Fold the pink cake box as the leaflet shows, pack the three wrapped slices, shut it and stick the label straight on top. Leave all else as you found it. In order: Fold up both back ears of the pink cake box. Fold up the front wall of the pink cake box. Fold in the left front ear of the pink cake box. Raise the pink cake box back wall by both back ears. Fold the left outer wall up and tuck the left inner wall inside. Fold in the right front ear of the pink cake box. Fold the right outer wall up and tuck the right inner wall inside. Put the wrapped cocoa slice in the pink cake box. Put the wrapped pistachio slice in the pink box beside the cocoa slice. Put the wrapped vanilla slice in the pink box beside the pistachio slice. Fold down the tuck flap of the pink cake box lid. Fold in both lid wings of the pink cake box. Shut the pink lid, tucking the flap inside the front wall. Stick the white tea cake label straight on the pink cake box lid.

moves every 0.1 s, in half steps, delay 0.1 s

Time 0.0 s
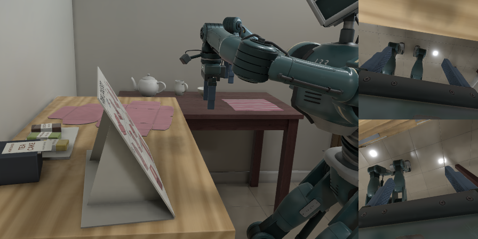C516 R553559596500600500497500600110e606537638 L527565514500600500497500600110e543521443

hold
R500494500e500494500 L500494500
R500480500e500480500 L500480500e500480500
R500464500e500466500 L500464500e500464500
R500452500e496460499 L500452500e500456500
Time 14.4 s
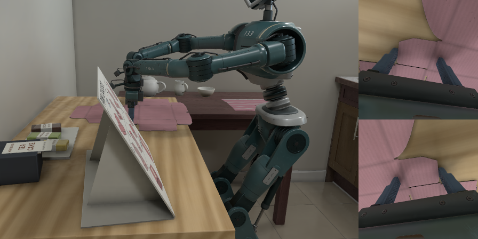C516 R450601654500600495488505599084e509530702 L457601582498600503490497599085e519539538

hold
hold
R501496493497502498500 L501498511
R497486490 L498488509507500498500
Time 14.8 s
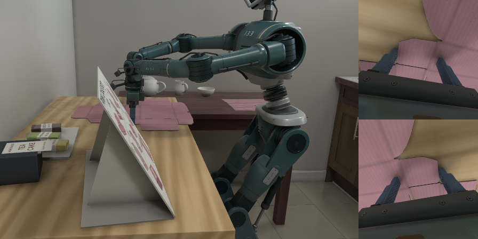C516 R450601655500600495488505599085e509530702 L457601582498600503489496599085e519539538

R497476488 L495476509
R501470486497500500500 L497470510
R502466481 L499466517
R502462478494500501500 L500462523506502499500
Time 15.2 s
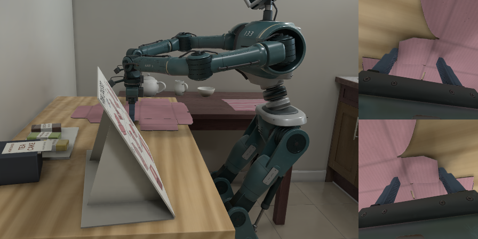C516 R450596654501600495489505599085e508528702 L457596583499600505489495599085e519537539

R504460472 L499460527
R505460468493500499493 L498462532507500501493
R503464464491498498500 L497466536509500502500
R504474460491498498486 L498474539510500500485
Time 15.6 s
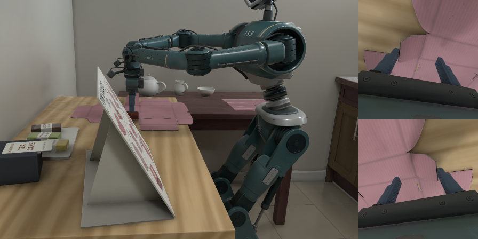C516 R451587649500600492489508599079e508525701 L456587588498600508489492599079e518533541

R503484457e494488482 L497484543e494488523
R504494452496500499484 L496494550506500499484
R505508451491500498500 L497508553508502499500
R504522452485500496487 L496524550513500500487
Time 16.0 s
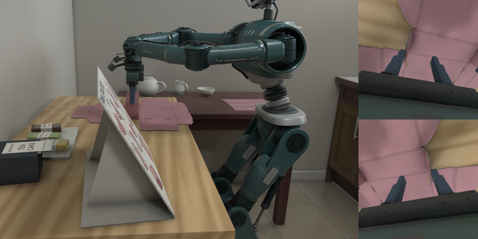C516 R451583640500599489489511599054e506522697 L455582597498599511489489599054e516530547

R503536454480500497500 L496540548520500500500
R504548460477500497500 L496552540524500501500
R502560474477500497500 L498562526523500500500
R500568487481500495500 L497570510521500499500
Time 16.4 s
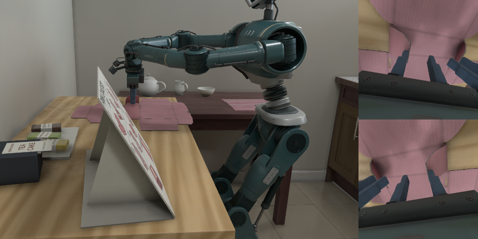C516 R453589631502596474489526596044e506529696 L455589606497597526490474596044e517537549

R498554486484500498500 L496552512517500501500
R501534488490500500500 L500536510509500502500
R502522494 L502524507
R503508500 L502504501
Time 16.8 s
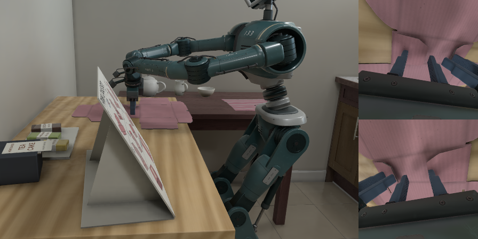C516 R452596629503594466490534593044e507535696 L454597608496594534490466594044e518543548

R510474510e504480521 L511466493e498482473
R517440521500500500540e507462536 L522434484500500500460e500468452
R530442521507500501540 L551442489495498506460
R543476510516500502540 L580480504487496513460
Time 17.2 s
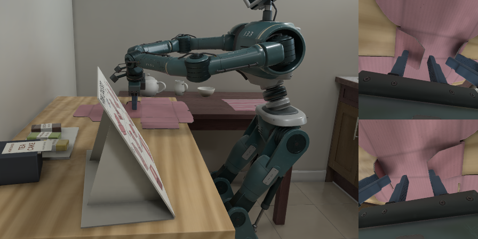C516 R456588632503595468490532594054e508529702 L460588606494595532490467594034e519538539

R548504504523500503540 L600506512485496516466
R549510505524500501537 L606508514484496518500
R550514504527500501500 L611506513482496516500
R550516504527500501500 L611504513482496516500
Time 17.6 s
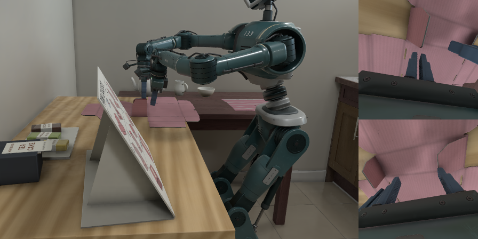C516 R466589633501599486489514598090e508525703 L482589608481596520490478597000e522539529

R546522503524500501500 L610506515482496519500e496492505
R537528501520500503500 L610510515482496519500e490494523
R524538501513500503500 L607516515480496522500
R512548501506500499500e496510489 L605526516482496526500
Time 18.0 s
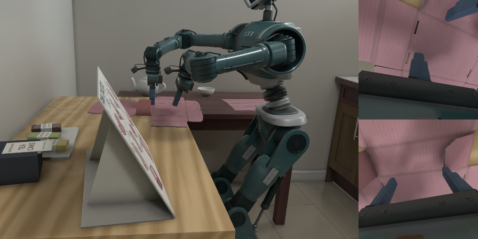C516 R474595634499600501489499599100e507525700 L505591611466594506490490599000e521538533

R503544500e497516490 L603532517481496531500
R498532499e499514494 L599536519483496532500e481512615
R502534501 L559548513488498526500e489506593
R502542501 L502568501494500518500e499516540
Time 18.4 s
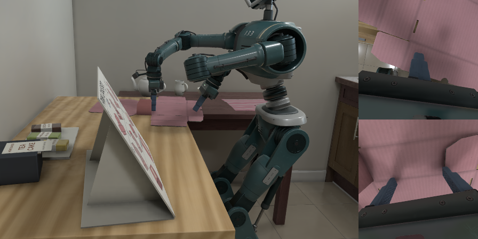C516 R474599634499600503489497599100e507526698 L524598614447585495490499599000e518541549

R503542500 L465558496e504514501
R504540498 L455532496e501500483
L458498498503498500500
L467472500509498502500
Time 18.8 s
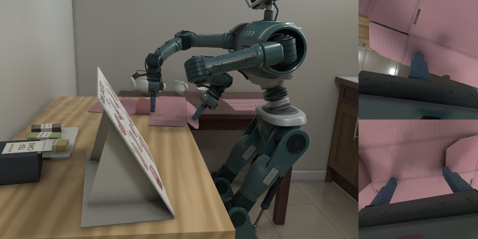C516 R473600634496600506491494599100e506526697 L519606613443582494489499599000e518542552

R511540499 L473460502514500501500
L474454500517500501500
L467450500519500502500
L457450500520500500500
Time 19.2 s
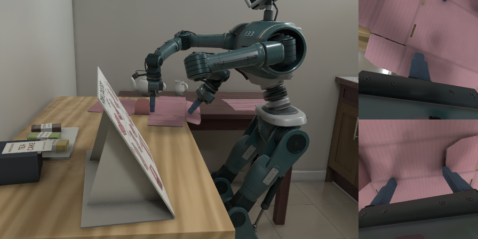C516 R473600634496600506491494599101e506526697 L515596614442581504490488599000e518538544

L451456497522500494500
L449466493524502486500
L445476490526506477500
L437484489526510470500
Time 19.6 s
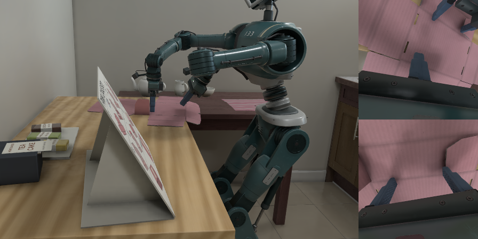C516 R473600634496600506490494599100e506526697 L506589613447583517489474596000e520534533

L435496492527514468500
L435510495527516468500
L439524493523514470500
L447534494515512474500
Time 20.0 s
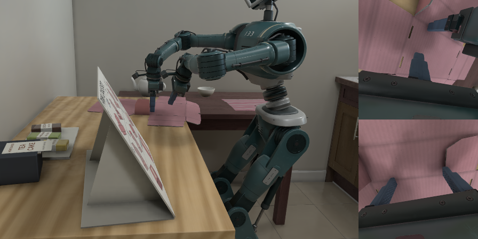C516 R473600634496600506490494599100e506526697 L492590611473588539490457590000e527535518

L461540498507510478500
L474540500502510484500
L486534499500506490500
L491524498501504493500
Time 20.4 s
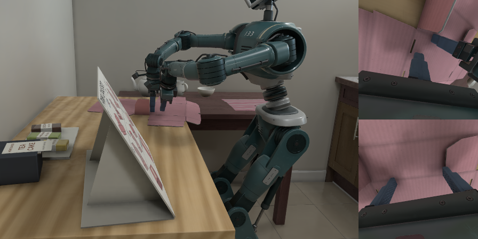C516 R473600634497600506490494599100e506526697 L486597610486589544490455589000e527539521

L494514501
hold
L497504500
hold
hold
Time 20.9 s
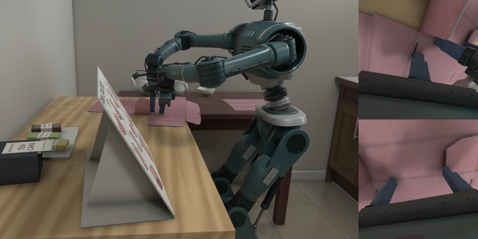C516 R473600634497600506490494599100e506526697 L486599610488589544491455589000e527540521

hold
hold
L494504501
hold
L496502502
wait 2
R511528499 L497510500
